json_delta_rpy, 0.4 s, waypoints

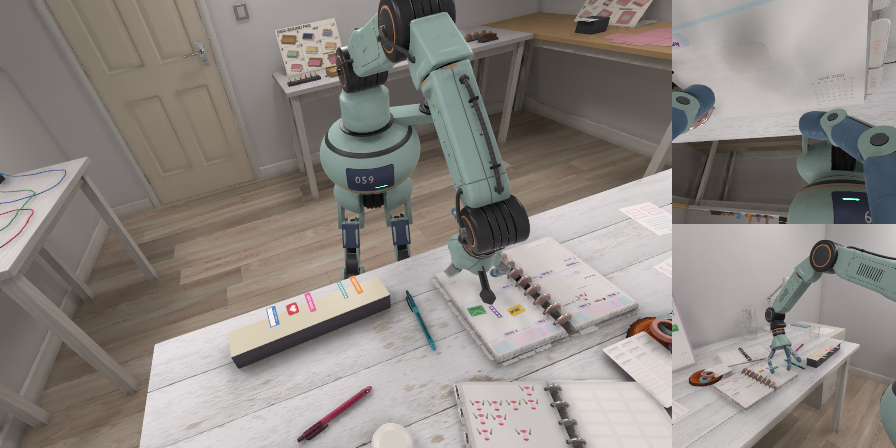R 423 200 810, -52 6 -85, -40 -90 19, 113, tips 0 -60 147, 18 10 147, -98 56 127. Base. Camera 942 23 1353, -78 -14 -62, -6 99 -14

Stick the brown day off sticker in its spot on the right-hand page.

{"arm": {"position": {"x": -0.8, "y": 11.3, "z": 39.7}, "rotation": {"roll": 7.3, "pitch": -3.8, "yaw": 13.8}, "grip": 0.79, "thumb": {"thumb_x": 0.0, "thumb_y": 0.3, "thumb_z": -0.2}, "index": {"index_x": 0.5, "index_y": 0.9, "index_z": 0.0}, "middle": {"middle_x": 0.7, "middle_y": -0.3, "middle_z": 0.5}}, "base": {"forward": -0.1, "left": 0.1, "turn_left": 0.0}}
